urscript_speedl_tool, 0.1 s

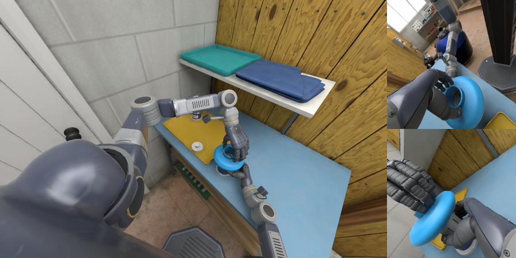R 168 576 323, -78 9 61, 62 -1 79, 53, tips 16 12 124, 21 80 125, 4 80 125, -12 85 122, -28 79 109. L 163 486 321, 0 100 0, -46 0 89, 62, tips 15 -7 125, 22 -83 126, 4 -84 126, -13 -77 122, -28 -80 109. Base. Camera 647, 0 72 69, 100 0 0

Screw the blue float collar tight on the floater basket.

speedl(in_tool([0.002, -0.003, 0.004, 0.00, 0.00, 0.00]), a=5) # right
rq_move(154) # right
set_thumb([0.000, 0.000, 0.000]) # right
set_index([0.000, 0.000, 0.000]) # right
set_middle([0.000, 0.000, 0.000]) # right
set_ring([0.000, 0.000, 0.000]) # right
set_little([0.000, 0.000, 0.000]) # right
speedl(in_tool([0.000, 0.000, 0.000, -0.03, -0.03, -1.97]), a=5) # left
rq_move(83) # left
set_thumb([0.000, 0.000, 0.000]) # left
set_index([-0.010, -0.008, 0.001]) # left
set_middle([0.000, 0.000, 0.000]) # left
set_ring([0.000, 0.000, 0.000]) # left
set_little([0.000, 0.000, 0.000]) # left
set_base([0.000, 0.000, 0.00])
